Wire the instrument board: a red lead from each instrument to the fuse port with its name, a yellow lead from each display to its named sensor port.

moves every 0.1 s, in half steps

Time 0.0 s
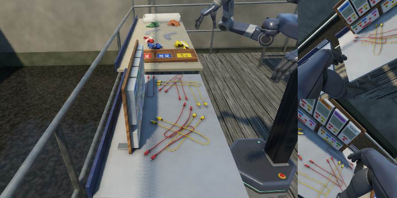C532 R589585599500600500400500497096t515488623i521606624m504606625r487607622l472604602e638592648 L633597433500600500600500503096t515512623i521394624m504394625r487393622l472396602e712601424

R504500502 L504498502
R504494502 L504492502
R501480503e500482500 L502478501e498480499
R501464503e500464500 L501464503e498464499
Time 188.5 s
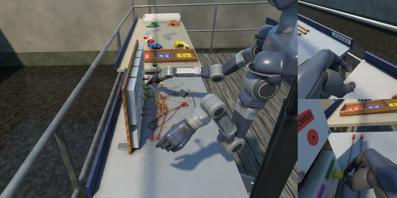C532 R494684595432573507514505599000t513540623i516557626m506544569r490541562l479540556e601647551 L506644396448579533558504582015t515474624i515432626m506456574r490460566l479461559e585670422

R502496501t502485501i499511499m500499504r500500502
R501490498t502485501i499513499m500499504r500500502l500500502
R510470498t501490501i499512500m500500502
R527456498t500496501r500500502
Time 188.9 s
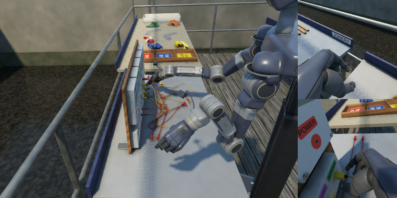C532 R494680594431572506513504599017t515524624i515570625m506543574r490541564l478540559e604648552 L505645396448579533558503582015t515474624i515432626m506456574r490460566l479461559e585670422

R556450500t500499500i500501500l500499501e542520514
R582456502500504500500t500501500i500498500r500499501e561532509
R599474508501514498500r500499501e563540494
R605494514503524499500e557540483
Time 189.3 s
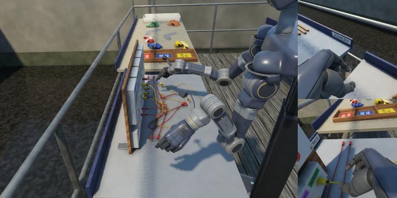C532 R513672596432572511520504598017t515525625i515569625m506543574r490541566l478539559e616655553 L505644396448579533558503582015t515474624i515432626m506456574r490460566l479461559e585670422

R600508521503532499500
R593514527501538498500
R587516531502538496500
R584516534503538497500
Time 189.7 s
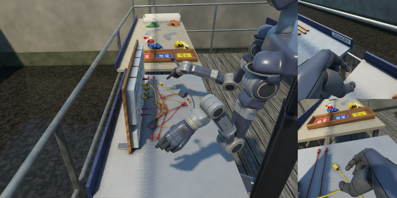C532 R533675602438573530545502589016t515525625i515569625m506543574r490540566l478539559e625661548 L505644396448579533558503581015t515474624i515432626m506456574r490460566l479461559e585670423

R583516535503540497500
R583516535501540498500
R586516533501538498500
R591516530502538496500e521508492
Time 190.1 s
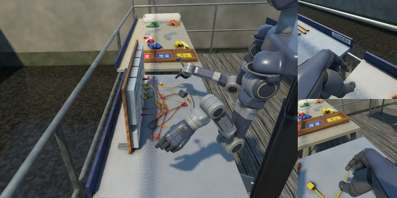C532 R552679611451573547569500572016t515525625i515569625m506543574r490540566l478539559e629664544 L505644396448579533558503581015t515474624i515432626m506456574r490460566l479461559e585670423

R597514526502538496500e523508492
R601514524502536496500
R602516520502536496500
R601514517499536497500
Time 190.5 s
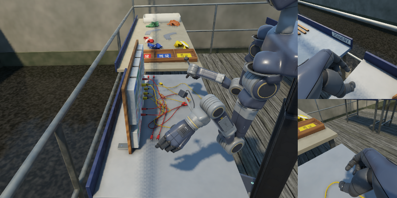C532 R574682616467574559586498551016t515525625i515569625m506543574r490540566l478539559e634667541 L505644396448579533558503581015t515474624i515432626m506456574r490460566l479461559e585670423

R594512514499534497500
R578510512501528498500
R547506507501516498500
hold
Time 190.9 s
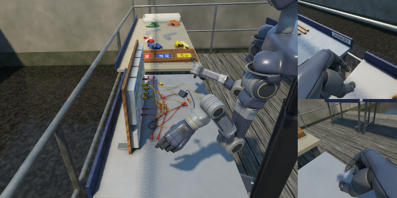C532 R588684619478574563593497536016t515525625i515569625m506543574r490540566l478539559e638668537 L505644396448579533558503581015t515474624i515432626m506456574r490460566l479461559e585670423

hold
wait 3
R501500498
hold
hold
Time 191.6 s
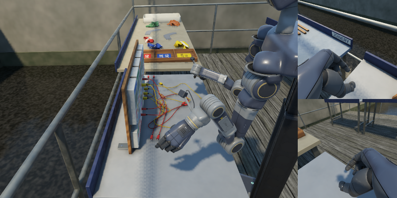C532 R588684619478574563593496536016t515525625i515569625m506543574r490540566l478539559e637668537 L505644396448579533558503581015t515474624i515432626m506456574r490460566l479461559e585670423

hold
B504499505
B515498518
B528497535
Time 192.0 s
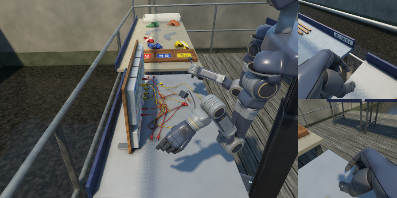C532 R580684618476574563592497539016t515525625i515569625m506543574r490540566l478539559e634668539 L506644393447578532555504584015t515474624i515432626m506456574r490460566l479461559e584670423

B538496548
B542495552
B538496546
B526497532
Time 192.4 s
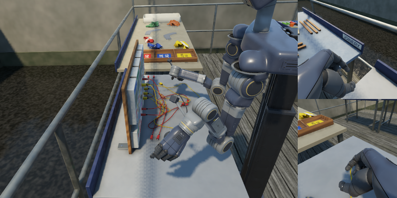C532 R540685617468575558585496552016t515525625i515569625m506543574r490540566l478539559e607668546 L499645384444579523542503590015t515474624i515432626m506456574r490460566l479461559e575670423

B510499514
hold
hold
hold
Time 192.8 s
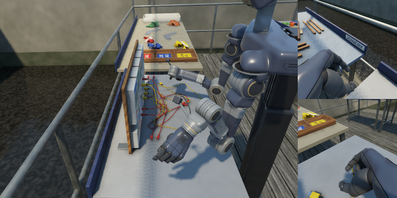C532 R541684616466574558585497553016t515525625i515569625m506543574r490540566l478539559e604668545 L502644381442578523541504591015t515474624i515432626m506456574r490460566l479461559e574670423

hold
hold
hold
hold
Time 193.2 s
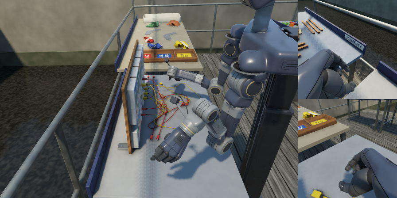C532 R539684616467574558585496553016t515525625i515569625m506543574r490540566l478539559e603668546 L500645382443579523541503591015t515474624i515432626m506456574r490460566l479461559e574670423

hold
hold
R469500496
R440504494
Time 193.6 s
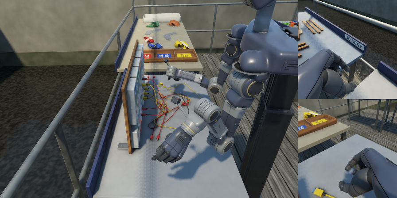C532 R535684615467574558585496553016t515525625i515569625m506543574r490540566l478539559e601667547 L501644382443579523541503591015t515474624i515432626m506456574r490460566l479461559e574670423

R431516499
R440530509500498500500
R461534514
R482530516
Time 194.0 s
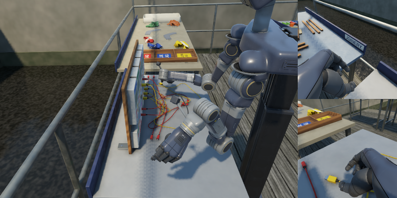C532 R523691618467574558584496554016t515525625i515569625m506543574r490540566l478539559e592663552 L500644382443579523541503591015t515474624i515432626m506456574r490460566l479461559e574670423

R495518511
hold
hold
hold
R490508519
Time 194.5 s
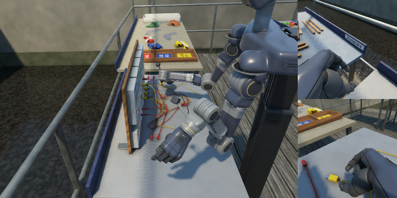C532 R523692619466574558584496554016t515525625i515569625m506543574r490540566l478539559e591663552 L501644382443579523541503591015t515474624i515432626m506456574r490460566l479461559e574670423

R479520539
R482532538
R487538525
R494532513
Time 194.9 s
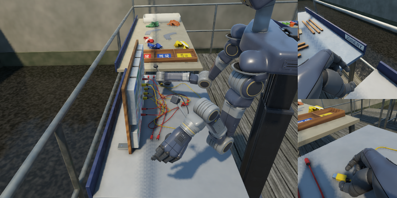C532 R519699626467574558584496554016t515525625i515569625m506543574r490540566l478539559e586659556 L500644382443579523541503591015t515474624i515432626m506456574r490460566l479461559e574670423

R498524506
hold
R503506499
Rt498499500
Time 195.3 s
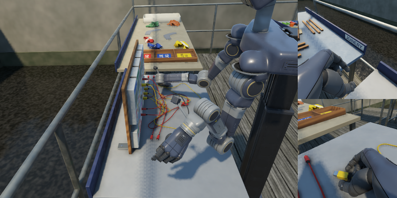C532 R518702627466574558584497554015t517526624i515569625m506543574r490540566l478539559e585659556 L501644382443579523541503591015t515474624i515432626m506456574r490460566l479461559e574670423

hold
Rt497503500i500497500
Rt498504500i500496500
Rt498504500i500496500
Rt498505500i500496500
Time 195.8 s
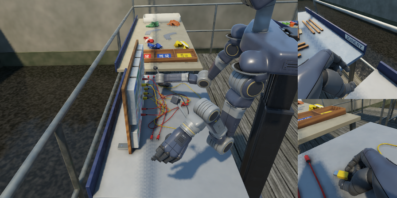C532 R518702627466574558584497554011t517528625i515565625m506543574r490540566l478539559e585659556 L501645382443579523541503591015t515474624i515432626m506456574r490460566l479461559e574670423

Rt498505500i500496500
Rt498505500i500495500
Rt497506499i500495500
Rt497506499i500495500
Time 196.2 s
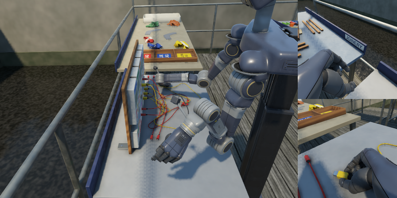C532 R518702627466574558584497554006t518531625i515561626m506543574r490540566l478539559e585659556 L501644382443579523541503591015t515474624i515432626m506456574r490460566l479461559e574670423

Rt498506498i501496499
Rt499515495i502487495m500500498r500500498l501501498
Rt500524491i504478491m500500497r500500497
Rt500526489i504476489m500500497l501501497
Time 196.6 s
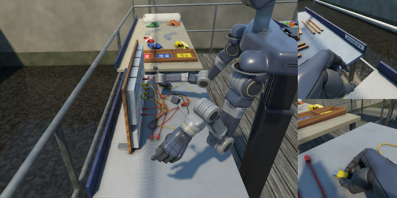C532 R518702627466574558584497554003t518533624i516559625m506543572r490540564l479540558e585659556 L501644382443579523541503591015t515474624i515432626m506456574r490460566l479461559e574670423

R504498500t500526490m500500497r500500497
R503478499t500525490i503476489m500500497r500500497l500500498
R502452494500498500500t501521492i499478490m500500497l500500498
R502426479500490500500t504514496i498486495m500500497r500500497l500500498e523510501
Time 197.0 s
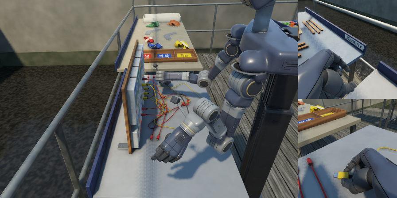C532 R518695626465574557583497555003t514534624i516559625m506543568r491540560l479540555e585659556 L500644382443579523541503591015t515474624i515432626m506456574r490460566l479461559e574670423

R504412460500480500500t505511497i501489497m500500497l500501498e535516495
R503412442500472500500t504513496i502488496m500500497r499501497l500501498e542522483
R502420429500466500500t503516495i503485495m500500497l500501498e543524477
R503428423500462500500t501518494i503483493m500501498l500501498
